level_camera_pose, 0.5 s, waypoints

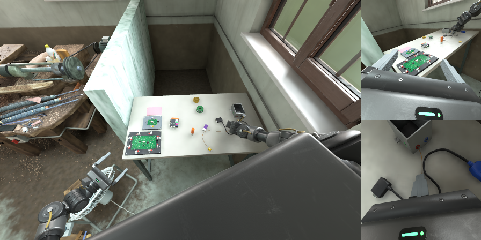R 393 836 561, 29 74 61, 90 0 -43, 0. L -324 693 233, 58 7 81, 74 38 -56, 110. Base. Camera 852, 0 81 59, 100 0 0
R598709390529574561590500457000 L419673308558507581574538444110 B500500500

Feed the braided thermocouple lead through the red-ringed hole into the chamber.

R600705392529574561591500458000
